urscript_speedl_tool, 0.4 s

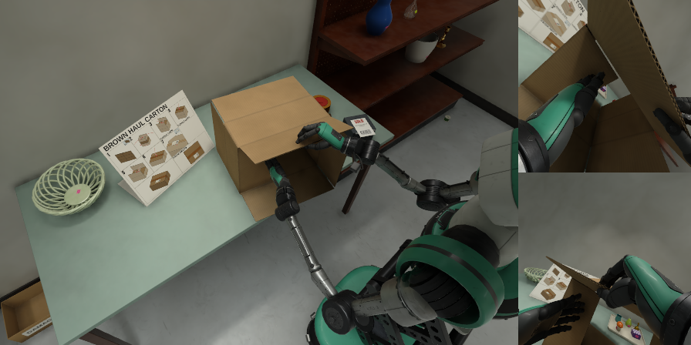R 142 757 696, -81 55 19, -46 -80 39, 0, tips 16 38 123, 20 51 125, 4 52 124, -12 50 120, -27 48 108. L 119 861 711, 57 0 82, 81 -17 -56, 29, tips 56 -104 74, 27 -144 96, 5 -153 102, -18 -145 97, -40 -123 85. Base. Camera 1104, 0 80 60, 100 -1 0

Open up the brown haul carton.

speedl(in_tool([0.000, 0.001, 0.000, 0.00, -0.02, 0.00]), a=5) # right
rq_move(255) # right
set_thumb([-0.004, -0.018, 0.012]) # right
set_index([0.000, 0.012, 0.010]) # right
set_middle([0.000, 0.003, 0.002]) # right
set_ring([0.000, 0.000, 0.000]) # right
set_little([0.000, 0.000, 0.000]) # right
speedl(in_tool([-0.017, 0.048, -0.053, -0.32, -0.05, -0.01]), a=5) # left
rq_move(176) # left
set_thumb([0.000, 0.000, 0.000]) # left
set_index([0.000, 0.000, 0.000]) # left
set_middle([-0.001, 0.001, 0.002]) # left
set_ring([0.000, 0.000, 0.000]) # left
set_little([0.000, 0.000, 0.000]) # left
set_base([0.000, 0.000, 0.000])
